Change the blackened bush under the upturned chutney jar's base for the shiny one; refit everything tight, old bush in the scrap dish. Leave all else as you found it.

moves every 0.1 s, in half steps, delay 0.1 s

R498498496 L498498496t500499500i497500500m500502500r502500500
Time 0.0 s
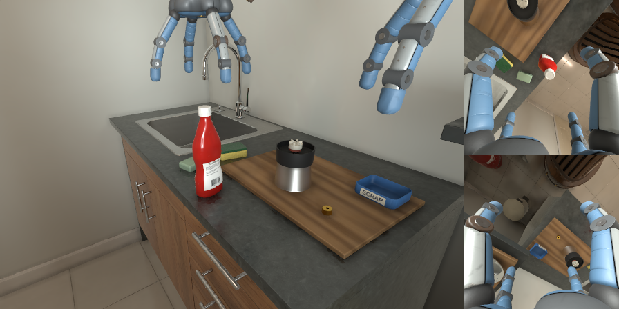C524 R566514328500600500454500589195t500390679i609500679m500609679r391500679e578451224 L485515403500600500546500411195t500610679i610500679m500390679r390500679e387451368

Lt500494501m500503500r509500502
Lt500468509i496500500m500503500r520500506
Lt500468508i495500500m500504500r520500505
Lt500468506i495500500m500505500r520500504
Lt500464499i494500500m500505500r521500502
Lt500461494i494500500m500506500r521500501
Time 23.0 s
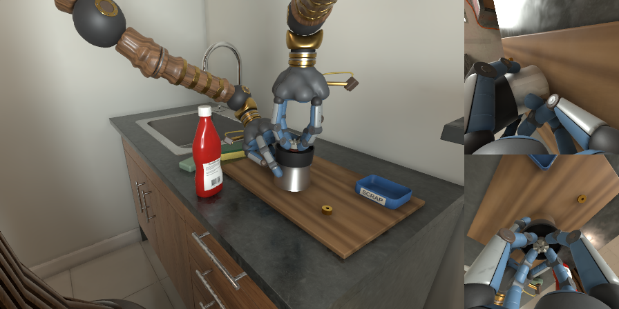C524 R540558402500600500411500455030t500474678i524501678m499524678r474500678e518464303 L535585410542562434417556499014t500463612i571502679m498430679r522500631e425488415

R498496502500578500500t500497500i503500500m500502499r498499499
R496498502500594500500
R496500502500596500500
R496500502500596500500m500501499
R496498500498596498500t500499501i503500501m500503501r498500501
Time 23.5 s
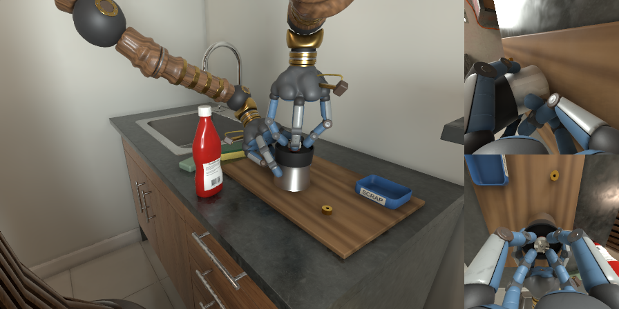C524 R540558402499600501408499540036t500471677i527501677m499527677r472500677e509476303 L535585410542562434417556499014t500463612i571502679m498430679r522500631e425488415

R496498500498594498500m500503501
R498500502500594500500t500499501
R498500500500596500500t500498501i502499501m500503502r498500501e463536520
R496498500498596498500i502499500m500502501
R496498500498594498500i502500501
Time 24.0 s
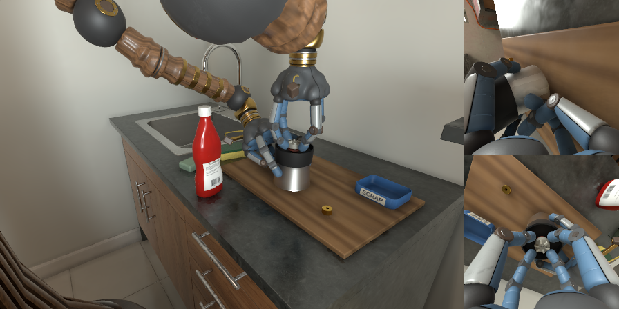C524 R540558402499600501468499595041t500470679i530500678m499530678r470500678e499486306 L535585410542562434417556499013t500463614i571502679m498430679r522500630e425488415

R496500502498594500500m501501500
R498498502500596500500
R496498502500596498500e464526528
R496498500498594498500m500501500
R496498500498594498500
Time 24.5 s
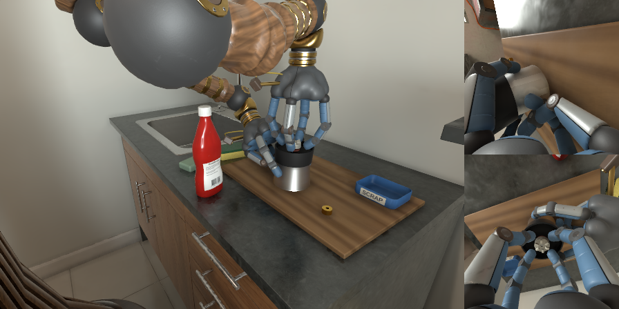C524 R540557402500600500564500577043t500469679i532500679m500531679r469500679e485497314 L535585410542562434417556499013t500463613i571502679m498430679r522500631e425487415

R498500500500594498500
R498500502500594500500e476514527
R498498502498596500500
R498498500498596498500
R496498500500594498500e481510521
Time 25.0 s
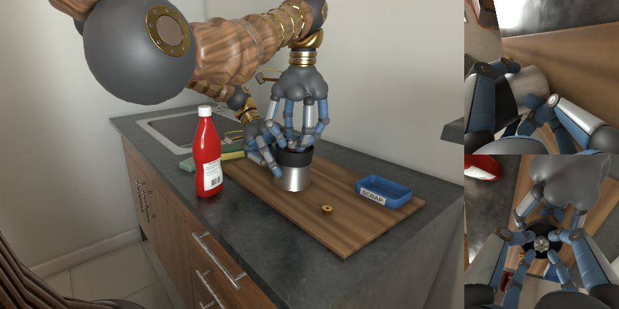C524 R540558403499600500600501504044t500469679i532500679m500532679r469500679e477501320 L535585410542562434417556499013t500463612i571502679m498430679r522500631e425487415

R496498500500594498500
R496498500500596498500
R496498502500596500500
R498498502500594500500e495502516
R498498500498594498500
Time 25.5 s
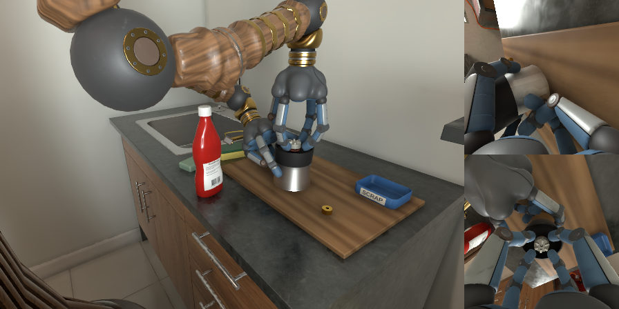C524 R540558403499600500556501417044t500469679i532500679m500532679r469500679e470504326 L535585410542562434417556499014t500463614i571502679m498430679r522500630e425488415

R498498500498596498500
R496498502500592500500
R496498500500570500500
R498498500500546498500e504498502
R498498500500522498500
